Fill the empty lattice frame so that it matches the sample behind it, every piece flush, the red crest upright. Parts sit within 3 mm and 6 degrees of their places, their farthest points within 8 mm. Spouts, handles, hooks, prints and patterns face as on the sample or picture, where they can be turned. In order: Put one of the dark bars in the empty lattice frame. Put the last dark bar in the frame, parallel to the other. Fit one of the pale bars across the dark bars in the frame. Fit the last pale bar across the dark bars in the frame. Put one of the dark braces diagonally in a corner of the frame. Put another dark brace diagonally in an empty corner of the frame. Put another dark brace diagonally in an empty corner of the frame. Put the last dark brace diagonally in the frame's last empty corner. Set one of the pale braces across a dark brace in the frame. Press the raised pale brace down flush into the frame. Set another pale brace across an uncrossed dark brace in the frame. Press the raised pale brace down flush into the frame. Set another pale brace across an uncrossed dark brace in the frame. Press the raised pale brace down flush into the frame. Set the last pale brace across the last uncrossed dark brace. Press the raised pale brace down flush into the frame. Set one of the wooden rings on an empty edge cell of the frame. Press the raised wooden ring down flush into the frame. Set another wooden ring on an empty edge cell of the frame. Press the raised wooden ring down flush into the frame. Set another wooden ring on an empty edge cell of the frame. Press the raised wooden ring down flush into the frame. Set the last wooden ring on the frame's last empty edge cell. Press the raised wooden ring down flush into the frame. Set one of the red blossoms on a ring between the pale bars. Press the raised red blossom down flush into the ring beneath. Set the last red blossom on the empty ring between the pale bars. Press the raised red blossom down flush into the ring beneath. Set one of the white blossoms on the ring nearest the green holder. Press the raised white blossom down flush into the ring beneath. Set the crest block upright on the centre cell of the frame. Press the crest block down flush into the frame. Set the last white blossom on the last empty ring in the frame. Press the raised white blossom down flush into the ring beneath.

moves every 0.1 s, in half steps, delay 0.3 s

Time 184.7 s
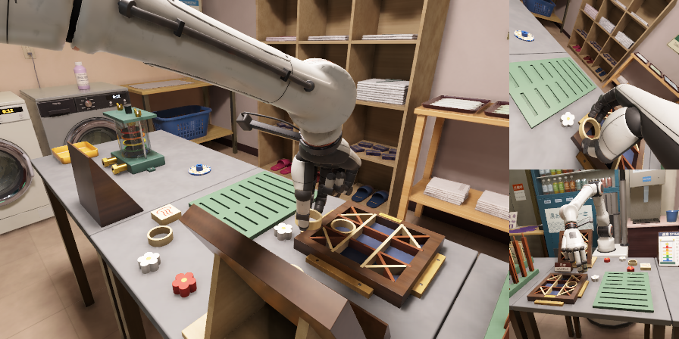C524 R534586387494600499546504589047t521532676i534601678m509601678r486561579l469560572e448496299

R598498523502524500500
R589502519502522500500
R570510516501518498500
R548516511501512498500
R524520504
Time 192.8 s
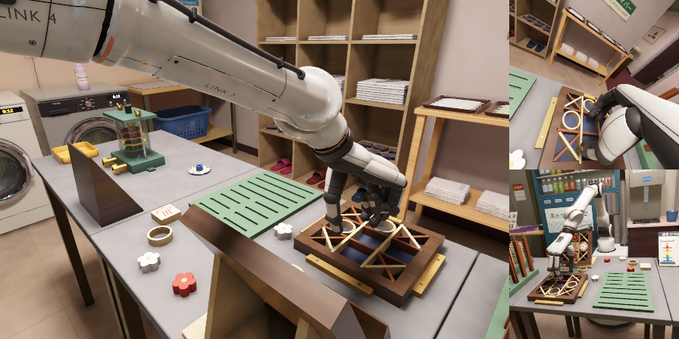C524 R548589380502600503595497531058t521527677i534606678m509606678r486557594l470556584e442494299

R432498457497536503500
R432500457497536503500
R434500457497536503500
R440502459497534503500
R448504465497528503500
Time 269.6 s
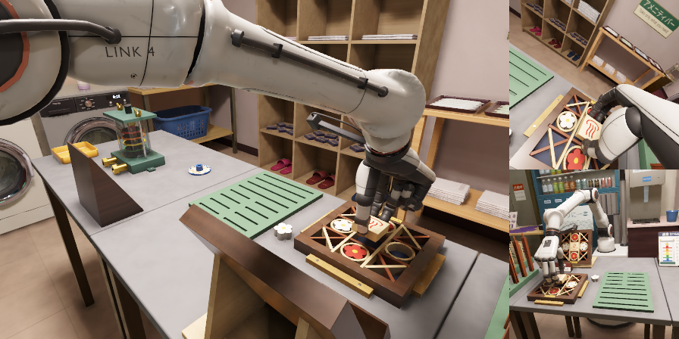C524 R561591384493600501571504570050t521531677i534603678m509603678r486560580l469559572e460503304

hold
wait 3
R500504498
R500508498
R498508499
R498504500
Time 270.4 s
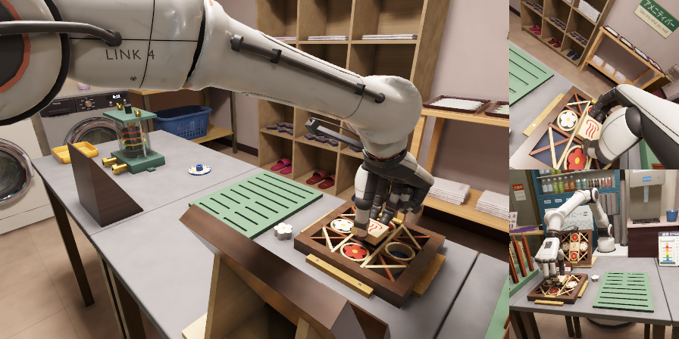C524 R561592384493600501571504570050t521531677i534603678m509603678r486560580l469559572e459503304

R502502500
R504500499500500498500
R500500498501500494500
R496500499500500492500
R493502498500500492500
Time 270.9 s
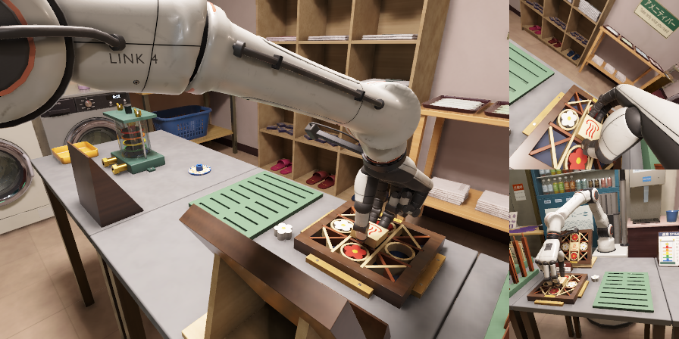C524 R561594384494600501571504570050t521531677i534603678m509603678r486560580l469559572e460504304

R494502499500500492500
R496502499
hold
hold
hold
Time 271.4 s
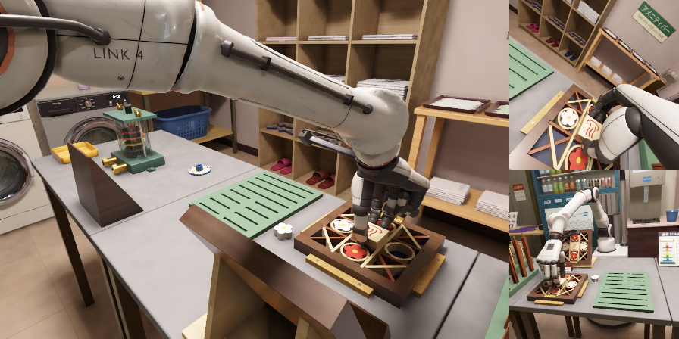C524 R561595384500600501571499570050t521531677i534603678m509603678r486560580l469559572e457502303

hold
Rt501505499i500498499m500497499
R500496498t499500500i500499500m500499500
Rt500499500i500501500m500501500
R500494498t500499500i500502500m500502500
R498488499t500498500i500503500m500503500
R498480499t500498500i500503500m500503500
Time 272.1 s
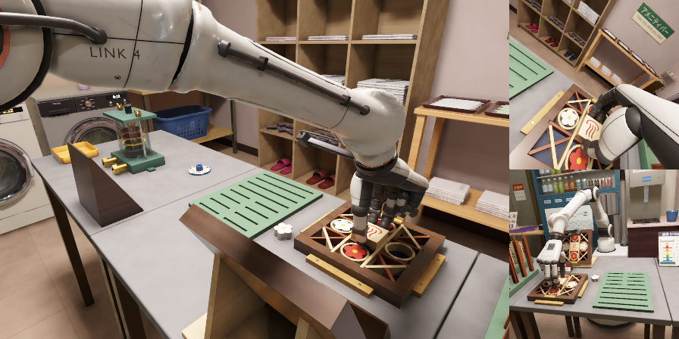C524 R561595384500600501571499570053t521529677i534603678m509603678r486560580l469559572e457502303

R498476500t500496500i500504500m500504500r500500504l501498505
R500480500t500504500i500498500m499496500r500497514l501496513
R500486498t500510500i500491500m499490500
R500492498t500513500i500489500m500488500
R500494500t500511500i500489500m500487500
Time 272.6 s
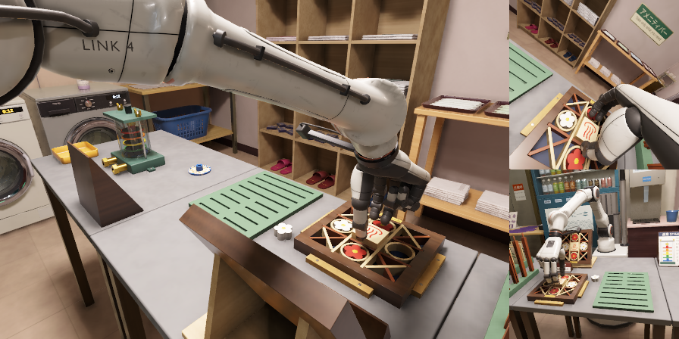C524 R561590384501600501571499570059t521527677i534607678m509607678r486559585l470557578e456501303

R500496500t500510500i500489500m500489500
R500496500502500500500t500503500i500496500m500494500
Rt500503500i500495500m500497500
R500500498t500501499i499499500m500498499
R500502498501500498500t501509498i499495499m500495498r500500498l500501497
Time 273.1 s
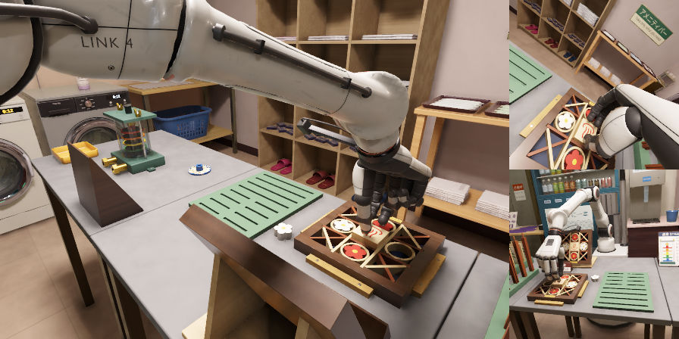C524 R561589384500600501571499570024t521543677i534590678m509588678r486557594l470555585e456501302

R500502498t500501500i500499500m500499500r500500501l501500500
R500502500t500506499i500497499m500497499r500500498l501500499
R500506500t499497501i500500501m500503501r500500501l500500501
R498512500
R498514499l500500501
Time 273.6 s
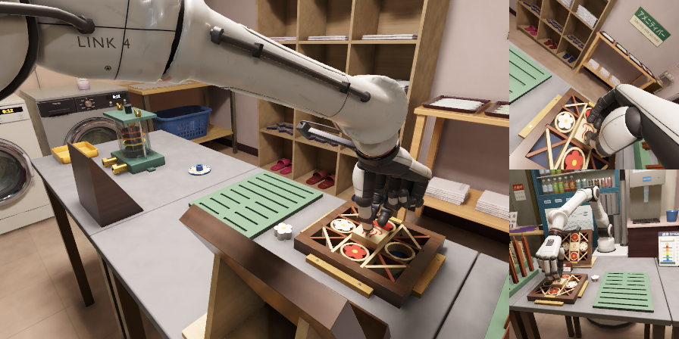C524 R561590384502600502571497570017t522548676i534587678m509585677r486557593l470555584e456501302

R498516499
R498518499
R500520498
R500516498
R500514498
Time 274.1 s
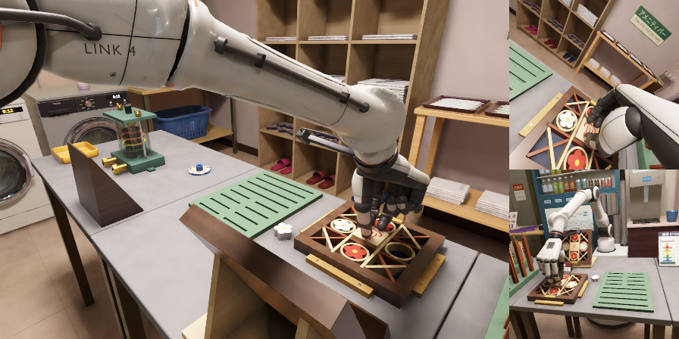C524 R561593384501600502571497570020t521546676i533587678m509587678r486557594l470556585e456501303

R500514498
Ri501501500
hold
R498514499
Rt500499501
Ri500501499
hold
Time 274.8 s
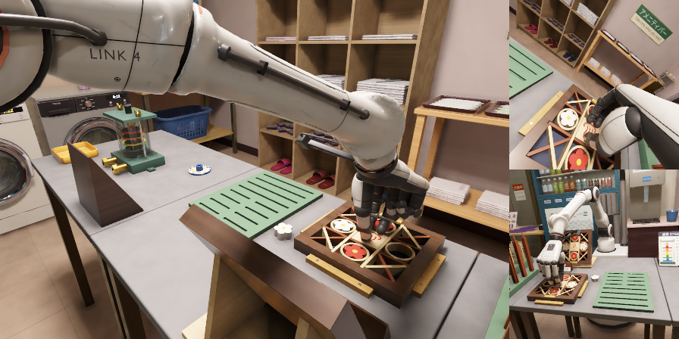C524 R561595384501600502571498570020t522546676i534587678m509587678r486557594l470555585e457502303

Ri499500500
hold
R498508499t499498501
R498498499
R500488498
R494476499501498498500t500495500i500502500m500502500
R471468507501494498500t500492499i500508500m500508500
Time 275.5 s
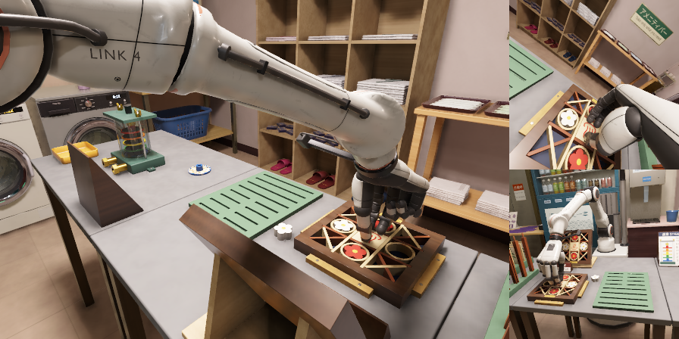C524 R561595384501600502571498570019t521547677i533587678m509587678r486557594l470555585e457502303

R442468514500488500500t500490499i500511500m500511500
R415480521498482500500
R397492525498478500500
R389498525499478502500
R389498525499478502500
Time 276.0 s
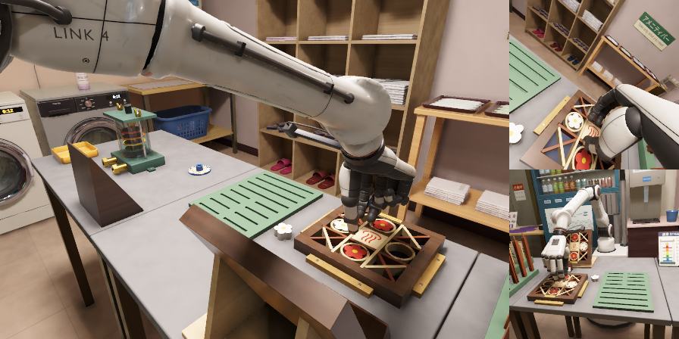C524 R550589387502600502565497576041t521536676i533598678m509598678r486557594l470555585e450497301

R399500525499480502500
R413504522499482504500
R432514515501486504500
R455522509501490504500
R478526503
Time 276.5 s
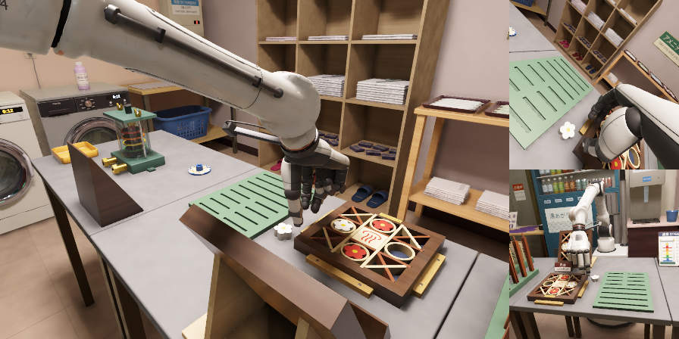C524 R523590394502600501550499587043t521535676i533599678m509599678r486557594l470555585e437492297

R494524499
R500514498
R500502498500500500500
R500498498
hold
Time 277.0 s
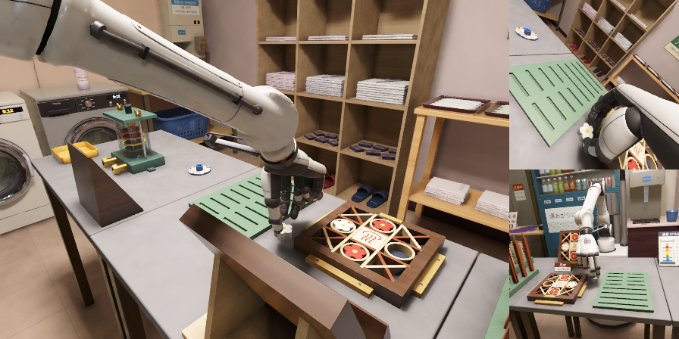C524 R516596395500600501546499589043t521534676i533599678m509599678r486557594l470555585e437492297

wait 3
R500504498
R500512498
R498516499
R498516499t501503500i500498500m500497500
R500516498t501505500i500495500m500495500
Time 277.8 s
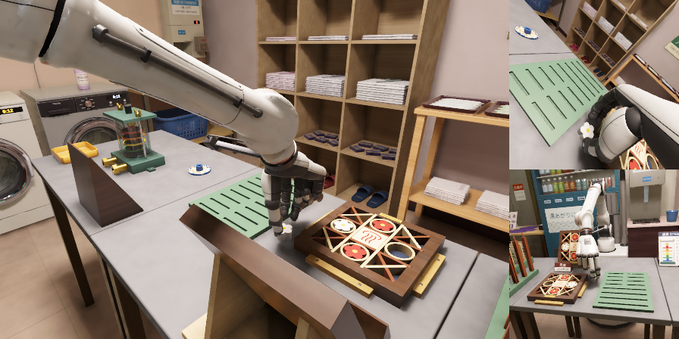C524 R517597395500600501546499589043t521534676i533599678m509599678r486557594l470555585e437492298

R500514498t500505500m500495500
Rt500504500i500495500m500495500
Rt500502500i500499500m500499500
Rt501506498i500498499m500498498r500500498l500500498
Rt501510498i500497499m500496498r500500496l501500496
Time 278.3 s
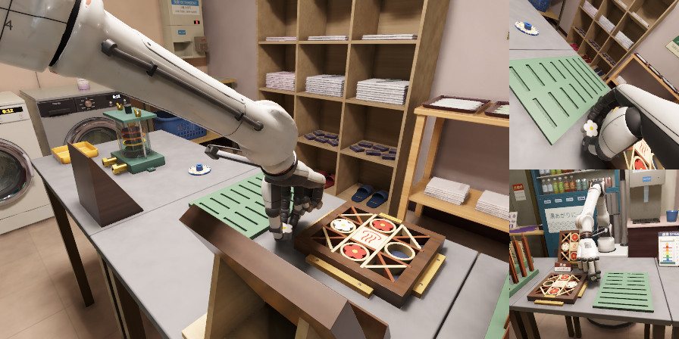C524 R517601395500600501546499589036t521537677i533595678m509595678r486557594l470555585e438493299

Rt501510498r500500496l501501496
Ri499495499m500495499r500500496l501501496
Rr500500496l501501496
Rr500501496
Rr500501496l500501497
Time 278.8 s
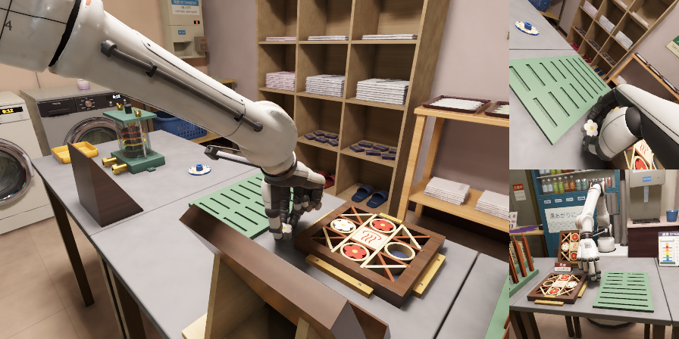C524 R516601395500600501546499589035t521538676i534595678m509595678r486557589l470556580e438493299

R500488498r500501496l500501497
R500474498
R502452500r499501497l500501497
R507436496500502500500
R537440485499512502500r499502498l500501498
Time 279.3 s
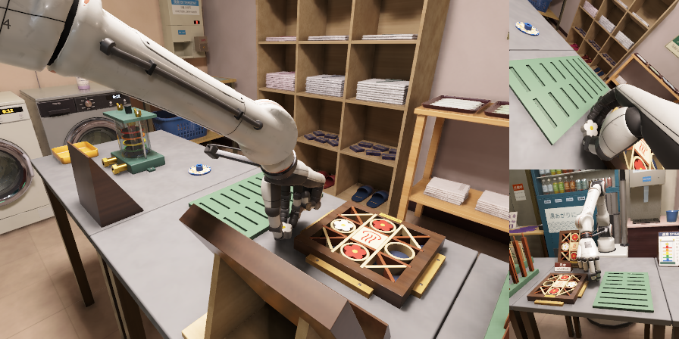C524 R516599395500600501546499589035t521538676i533595678m509594678r486558583l470558575e438493298

R571458470499524504500
R594482462499530504500
R597492460497532503500r500502499
R599500459497534503500
R599500459499532502500
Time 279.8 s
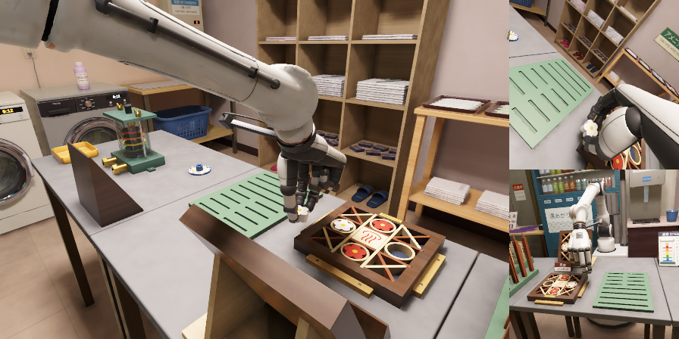C524 R530586390498600501558501581035t521538676i533595678m509594678r486560580l469559572e440493297

R599500459499532502500
R597498460499532502500
R592500463498532500500
R582502465498528500500
R564510474500520500500
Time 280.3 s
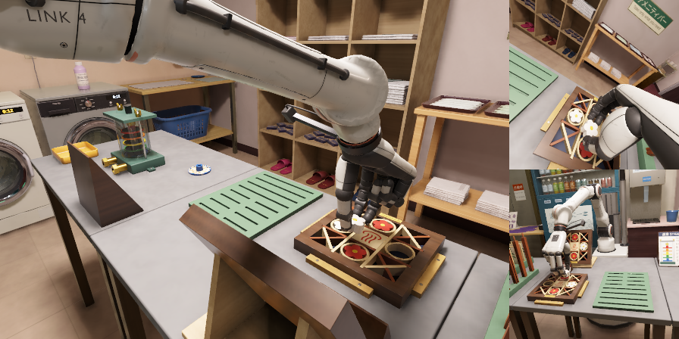C524 R556586379493600500580506560035t521538676i533595678m509594678r486561580l469559572e453499301

R543518481500514498500
R520524491500508498500
R506522499
hold
hold
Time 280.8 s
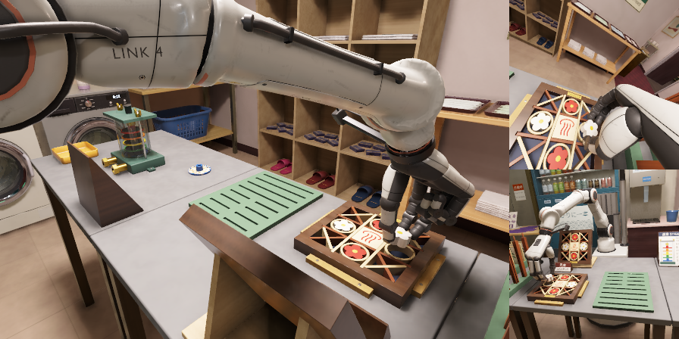C524 R571589373491600501589507545035t521538676i533595678m509594678r486561580l469559572e461504303

R498498499
hold
hold
hold
hold
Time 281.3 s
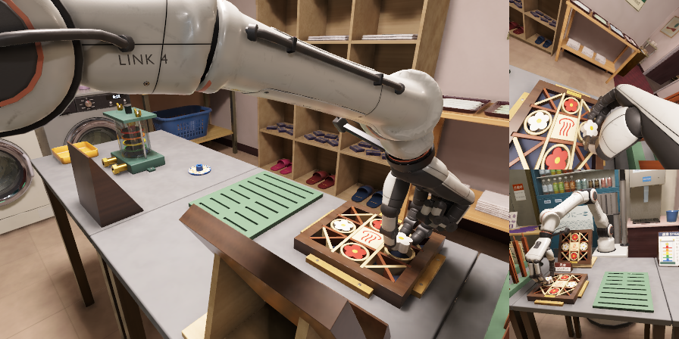C524 R572592373492600501589507545035t521538676i533595678m509594678r486561580l469559572e462504303

R499500496500498500500
R501502494500498502500
R501504496500498502500
R500504498
R500504498
R500502498
R500502498500500498500
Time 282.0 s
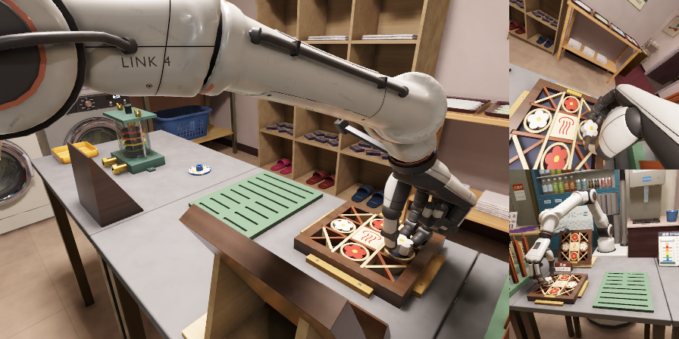C524 R572593373491600501588507546035t521538676i533595678m509594678r486561580l469559572e462505303

R501500498499500496500
R500500498501500494500
R496502499500500490500
R492502500500500490500
R492504500500500492500
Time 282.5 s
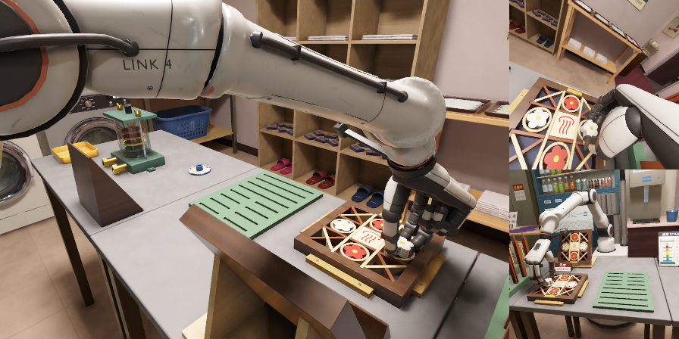C524 R572594373492600501588507546035t522538676i533595678m509594678r486561580l469559572e462505303

hold
hold
hold
hold
hold
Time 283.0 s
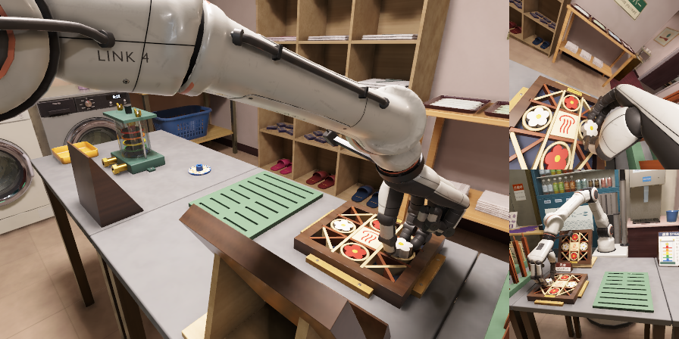C524 R571594373499600501589500546035t522538676i533595678m509594678r486561580l469559572e459502302

R500498500t500505499i500498499m500498499
R500496498t499500500i500499500m500499500
Rt500499500i500501500m500501500
R498494499t500499500i500502500m500502500
R498486500t500498500i500503500m500503500
R498480500t500498500
